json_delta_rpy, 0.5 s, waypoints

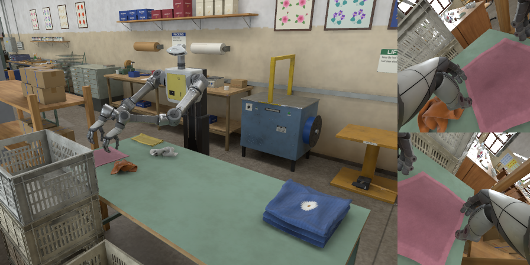R 812 -124 885, 2 0 -100, 100 -6 2, 49, tips 13 18 134, 25 84 135, 6 84 136, -11 84 132. L 825 78 882, 1 0 -100, -100 6 -1, 49, tips 13 -18 134, 25 -84 135, 6 -83 135, -11 -84 132. Base. Camera 1750 1651 1600, -71 -62 -33, -65 76 -1

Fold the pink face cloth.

{"right": {"position": {"x": 24.6, "y": 0.2, "z": -46.7}, "rotation": {"roll": 0.0, "pitch": -0.7, "yaw": -0.3}, "thumb": {"thumb_x": 0.3, "thumb_y": -0.2, "thumb_z": 0.0}, "index": {"index_x": 0.0, "index_y": 0.3, "index_z": 0.0}, "middle": {"middle_x": 0.0, "middle_y": -0.4, "middle_z": 0.0}, "ring": {"ring_x": 0.0, "ring_y": 0.1, "ring_z": 0.0}}, "left": {"position": {"x": 26.7, "y": 0.1, "z": -47.2}, "rotation": {"roll": 0.0, "pitch": -0.4, "yaw": -0.5}, "thumb": {"thumb_x": 0.3, "thumb_y": 0.2, "thumb_z": 0.0}, "index": {"index_x": 0.0, "index_y": -0.1, "index_z": 0.0}, "ring": {"ring_x": 0.0, "ring_y": -0.1, "ring_z": 0.0}}, "base": {"forward": 0.0, "left": 0.1, "turn_left": 0.0}}
